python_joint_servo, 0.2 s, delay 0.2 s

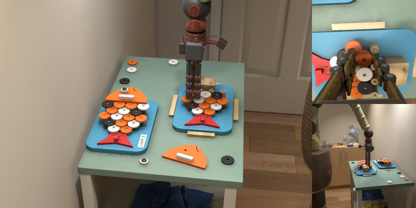R joints -24 19 37 97 0 26 -5, 505 210 847, 0 0 -100, 49 -87 0, 34. Torso joints 244. Base. Camera -244 1334 1669, 52 -65 -55, -79 -62 -2
arm.servo_j([-0.421, 0.326, 0.649, 1.690, -0.008, 0.462, -0.089])
arm.gripper.move(0.034)
torso.move(0.244)
base.move(0.000, 0.000, 0.000)

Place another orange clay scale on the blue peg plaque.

arm.servo_j([-0.420, 0.327, 0.649, 1.690, -0.006, 0.461, -0.093])
arm.gripper.move(0.049)
